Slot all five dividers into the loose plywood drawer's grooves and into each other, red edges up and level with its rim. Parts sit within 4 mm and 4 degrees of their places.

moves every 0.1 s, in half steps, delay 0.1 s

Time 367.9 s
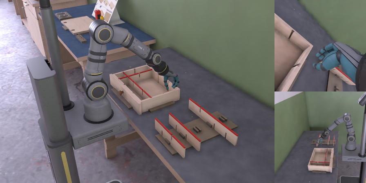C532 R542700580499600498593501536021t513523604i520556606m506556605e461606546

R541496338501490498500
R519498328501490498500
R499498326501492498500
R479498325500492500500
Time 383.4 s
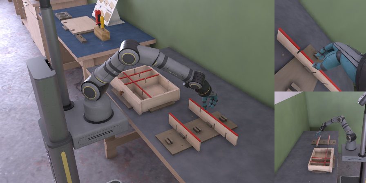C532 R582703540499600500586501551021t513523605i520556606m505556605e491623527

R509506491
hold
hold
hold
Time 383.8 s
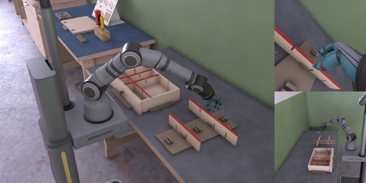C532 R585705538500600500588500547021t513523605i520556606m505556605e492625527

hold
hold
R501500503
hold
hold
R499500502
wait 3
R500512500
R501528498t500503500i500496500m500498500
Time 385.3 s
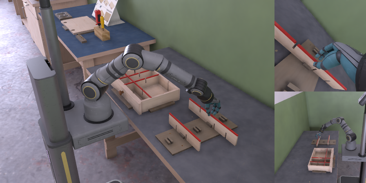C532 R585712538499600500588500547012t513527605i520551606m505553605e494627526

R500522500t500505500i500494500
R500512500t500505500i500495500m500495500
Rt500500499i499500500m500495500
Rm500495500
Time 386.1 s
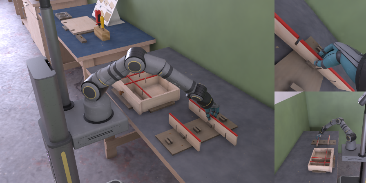C532 R585717538499600500588501547002t513531605i521546606m505546605e496630525

R500494500
R500480500
R500460500
R500436500
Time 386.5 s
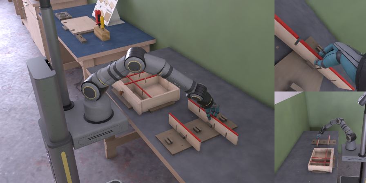C532 R584717538499600500588501547001t513532605i521545606m506546605e496629525

R498420504500498500500
R495406506500494500500
R489408515500484500500
R477418527500472500500
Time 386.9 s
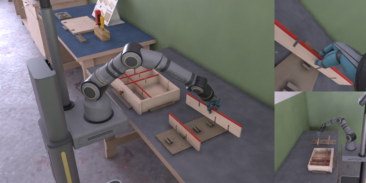C532 R584705538499600500588500548001t512532605i521545606m506547605e492624527

R464438545500456500500t503512496i498492497
R448464564500438500500
R437482579500422500500
R429494588500412500500
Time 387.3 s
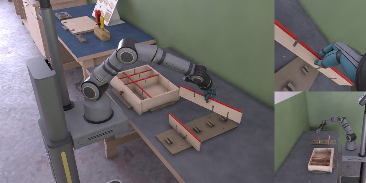C532 R579694544500600500576500565001t513532605i521545606m506547605e488620527

R424498593500408500500
R424500595499406502500
R429500588499412502500
R438500577499422502500
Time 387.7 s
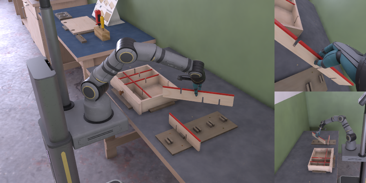C532 R566693560500600499530501595001t513532605i521545606m506547605e488620527

R451500559502440501500
R466502541502458501500
R479502526502474501500
hold
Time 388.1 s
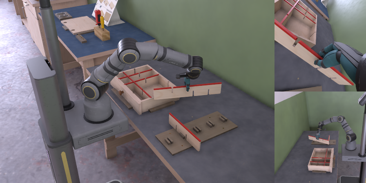C532 R558693570501600499497501600001t513532605i521545606m506547605e489621529

hold
hold
R500498500t503512496i497491496
hold
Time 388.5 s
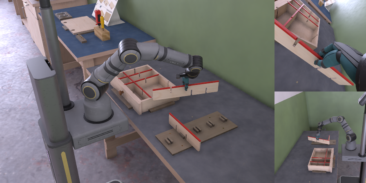C532 R557693571500600500493500600001t513532605i521545606m506547605e490622529

R499498502500498500500
R495498506500494500500
R489498515500486500500
R476500529499472502500
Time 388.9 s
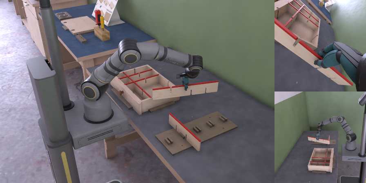C532 R557693571500600500491500600001t513532605i521545606m506547605e490622529

R464500545499458502500
R448500564499440502500
R436500578500426500500
R426498589500416500500
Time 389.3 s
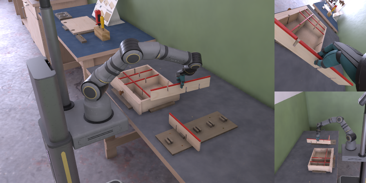C532 R551693579500600499467501595001t513532605i521545606m506547605e491622531

R424498593500410500500
R423498597499408502500
R421500596499408502500t504512496
R421500596499408502500
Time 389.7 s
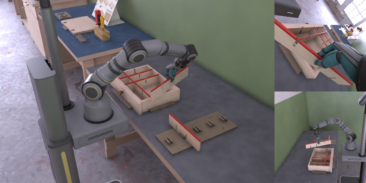C532 R538693594500600499426501567001t513532605i521545606m506547605e495625538

R421500596499408502500
R420498598499410502500
R421500596499410502500
R423502592499412502500
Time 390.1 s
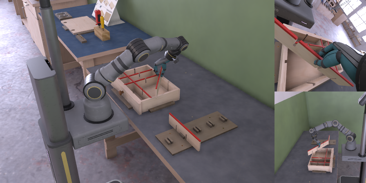C532 R525694610500600499402500521001t514532605i521545606m506547605e498630551

R427506587499416502500
R437514575500428500500
R450518561500444500500
R466518540500462500500
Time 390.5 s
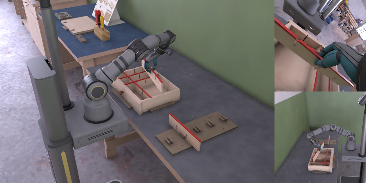C532 R513696625500600498404500472001t514532605i521545606m506547605e497639570

R480514524500476500500
hold
R497502503
hold
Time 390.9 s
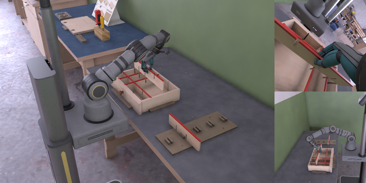C532 R510697628500600498407499462001t514532605i521545606m506547605e496641574

hold
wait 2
R500498496
hold
hold
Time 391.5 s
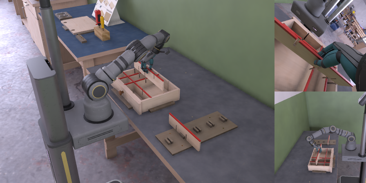C532 R510697628500600498407500462001t514532605i521545606m506546605e496641573

hold
hold
R503504497503498499500
R503510497505496498500
R503514497
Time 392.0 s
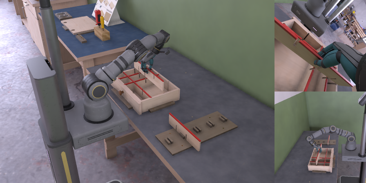C532 R510698628501600499408500461001t514532605i521545606m506547605e496641573

R502516496
R501518498503498499500
R501518498
R501516498
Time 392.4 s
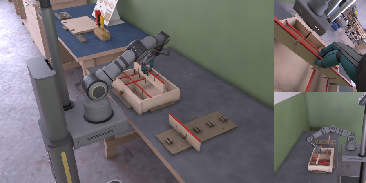C532 R510701628501600501408502460001t514532605i521545606m506547605e497641572

R501514498
hold
hold
hold
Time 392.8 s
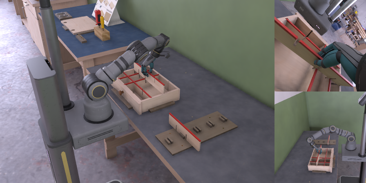C532 R510703628501600501408502460001t514532605i521545606m506546605e497641572

hold
R501508498
R501520498
R501530498
R501532498
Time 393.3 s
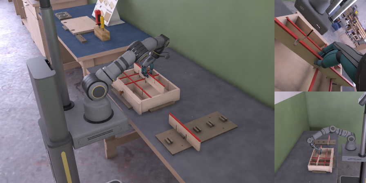C532 R510705628501600501408502460001t514532605i521545606m506546605e497642572

R499530497
R499530497
R499532497
R501536498
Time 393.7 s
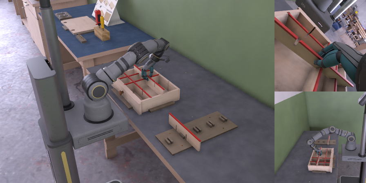C532 R510710627501600501408502460001t514532605i521545606m506546605e498644573

R500534500
R500530500
R500522500
R500516500t503509497i498493497m499496498
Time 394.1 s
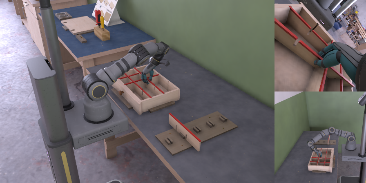C532 R510716628501600501408502460001t514532605i521545606m506546605e499647574

Rt501503499i499498499m500499499
Rt500499500i500501500m500501500
R501500498t500499500i500502500m500502500
Rt500498500i500502500m500502500
Rt500498500i500502500m500503500
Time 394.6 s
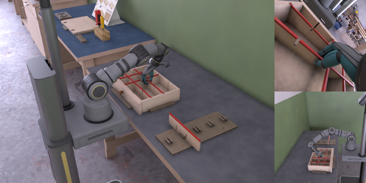C532 R510718628502600501408502460005t513529605i521547606m506548605e499647574

Rt500495500i500507500m500506500
Rt500493500i500509500m500508501
Rm500506501
hold
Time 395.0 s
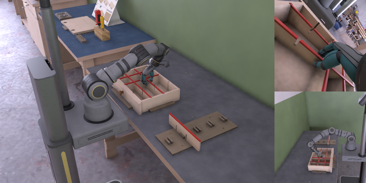C532 R510718628502600501408502460019t513524605i521555606m506555605e499647574

hold
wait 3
R501486498
R501470498
R501448498500502500500
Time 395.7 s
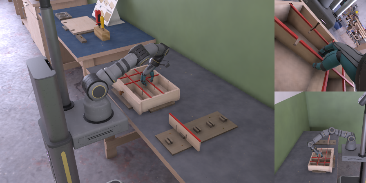C532 R510717628501600501408502460022t513522605i521556606m506556606e499646574

R503432495500506500500
R506422483500514500500
R511424466500526500500
R520442443499544502500
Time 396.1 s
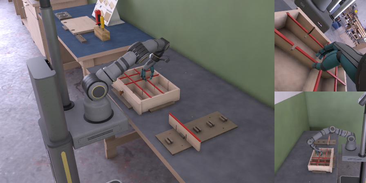C532 R510708627502600501407502463022t513522605i521556606m506556606e498642572

R526464424499560502500
R533482403499576502500
R537492390499588502500
R540496380499596502500
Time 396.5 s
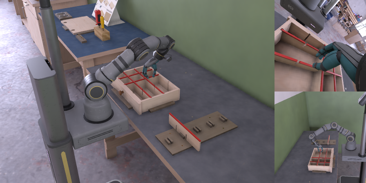C532 R515700614502600500400502497022t513522605i521556606m506556606e497629554

R541498376499600502500
R542500374500600500500
R542500374500600500500
R542500374500600500500
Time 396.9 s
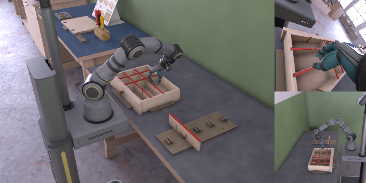C532 R521700597501600500411501545022t513522605i521556606m506556606e491622541

R541498376499600502500
R541498376499600502500
R541500376500600500500
R544500375500600500500
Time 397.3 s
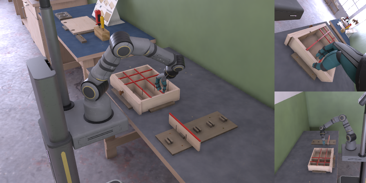C532 R528700574500600499455501589022t513522605i521556606m506556606e478613530

R544500375500600500500
R543498377500600500500
R541500376500600500500
R541500376500600500500
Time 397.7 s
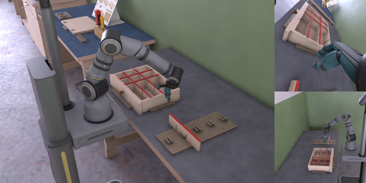C532 R536700554500600499510501599022t513522605i521556606m506556606e470610528

R541500376501600498500
R542502380501596498500
R539510386501592498500
R534520401500580500500
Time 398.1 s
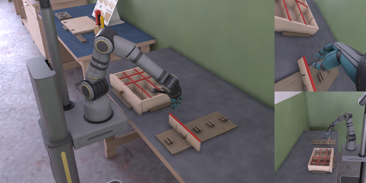C532 R542700534500600500562500579022t513522605i521556606m506556606e466609527

R529528418498566499500
R520526441498548499500
R513522462498532499500
R507512479
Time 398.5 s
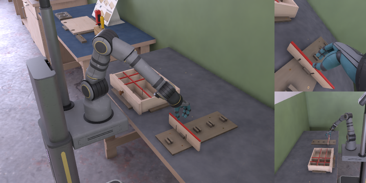C532 R546703522500600500584500553022t513522605i521556606m506556606e467609525

hold
R503502499
hold
hold
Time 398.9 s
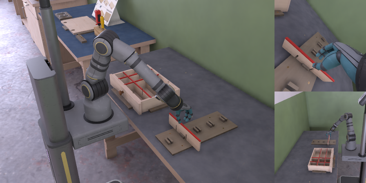C532 R547705519500600500588500547022t513522605i521556606m506556606e468610524

hold
hold
R503500503
hold
hold
R501500503
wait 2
R502514501
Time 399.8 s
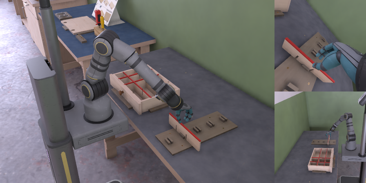C532 R548705520500600500588500547022t513522605i521556606m506556606e468610524

R502532501t500505500i499496500m499496500
R502552501t500507500i499493500m499494500
R502560501t500507500
R502554501t500506500i500493500m500494500
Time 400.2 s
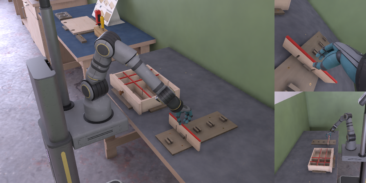C532 R548710520500600500588500547013t513527605i520552606m505552606e471612521

R502540501t499506500i500493500m500494500
R503524499t499506500i500493500m500494500
Rm500494499
Rt501505498i499496498m500498499
